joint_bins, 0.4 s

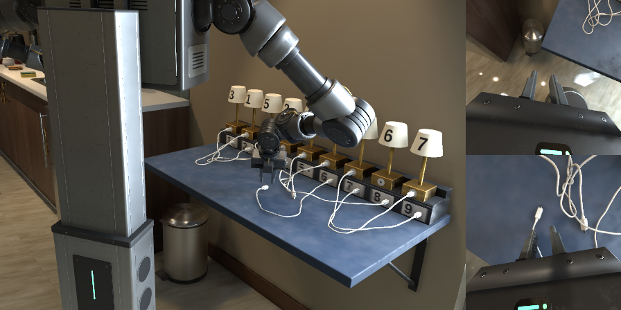R joints 10 50 -50 113 -30 -54 82, 402 -294 64, 44 8 -90, 18 -98 0, 25. L joints 30 73 -66 130 -29 -41 89, 410 332 200, 53 -22 -82, -39 -92 0, 25. Torso joints 923. Base. Camera -891 -546 604, 91 26 -33, 29 -96 3

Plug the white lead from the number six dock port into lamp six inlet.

133 117 129 115 132 123 129 58 128 128 128 128 128 128 128 58 128 128 128 128
